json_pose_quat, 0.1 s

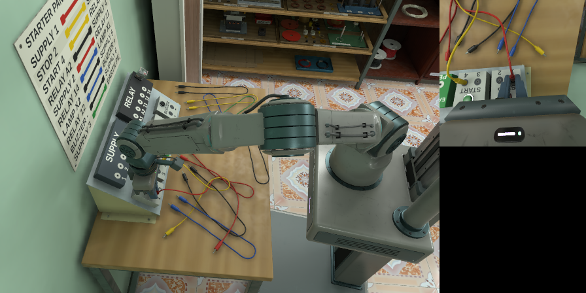R 602 193 881, -9 -1 -100, -15 99 0, 10. Base. Camera 366 652 1692, 9 -63 -77, -98 -20 6
{"arm": {"position": [0.602, 0.193, 0.881], "rotation": [0.044, 0.075, -0.996, 0.004], "gripper": 0.010}, "base": [0.000, 0.000, 0.000]}

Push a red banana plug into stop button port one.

{"arm": {"position": [0.606, 0.193, 0.875], "rotation": [0.036, 0.074, -0.997, 0.005], "gripper": 0.000}}
